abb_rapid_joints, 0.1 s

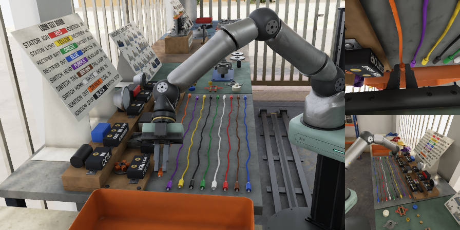R joints 16 47 -4 76 59 49 83, 751 -93 35, 52 46 -72, -66 75 0, 10. Torso joints 424. Base. Camera 1241 560 527, -59 -71 -39, -75 65 -5
MoveAbsJ [15.7,46.9,-4.3,76.0,59.1,48.6,82.7], vmax, fine, tool0;
g_MoveTo 10.2;
Set_torso [424.4];
Set_base [0.0,0.0,0.0];

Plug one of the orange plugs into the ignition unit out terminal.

MoveAbsJ [12.3,46.5,-9.5,68.3,49.1,57.5,91.3], vmax, fine, tool0;
g_MoveTo 0.0;
Set_base [-0.1,-0.1,0.0];
